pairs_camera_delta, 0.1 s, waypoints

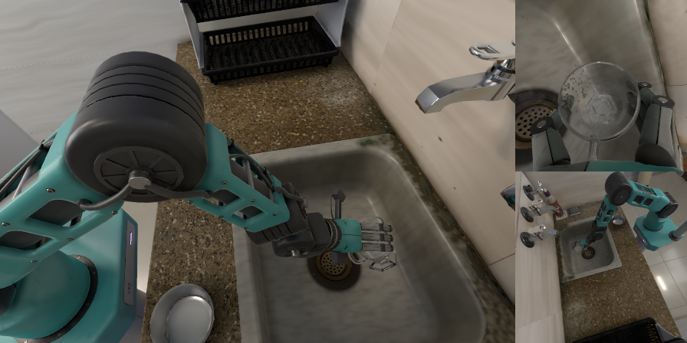R 248 147 552, 85 19 49, 52 -21 -83, 69, tips 0 -44 122, 19 40 123, 0 40 123, -19 38 123. Camera 1416, -8 -60 -79

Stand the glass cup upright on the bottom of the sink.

position x=+3 y=+3 z=+4 rotation rx=+8.3 ry=+1.7 rz=+4.9 grip=-14 thumb thumb_x=+0 thumb_y=+19 thumb_z=-1 index index_x=+0 index_y=-11 index_z=+0 middle middle_x=+0 middle_y=-11 middle_z=+0 ring ring_x=+0 ring_y=-10 ring_z=+0
